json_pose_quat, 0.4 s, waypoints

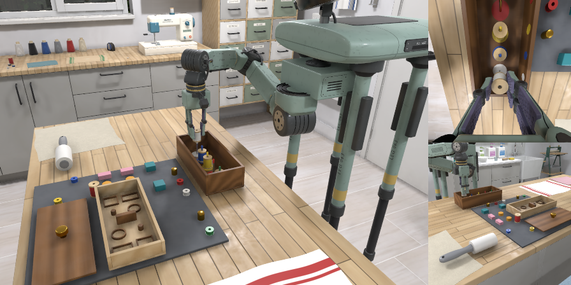R 515 -151 99, 0 0 -100, 100 0 0, 28. Base. Camera 871 841 585, -35 -82 -45, -92 39 0
{"arm": {"position": [0.515, -0.151, 0.099], "rotation": [0.001, 0.706, 0.708, 0.000], "gripper": 0.028}, "base": [0.000, 0.000, 0.000]}

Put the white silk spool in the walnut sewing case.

{"arm": {"position": [0.516, -0.151, 0.096], "gripper": 0.022}}
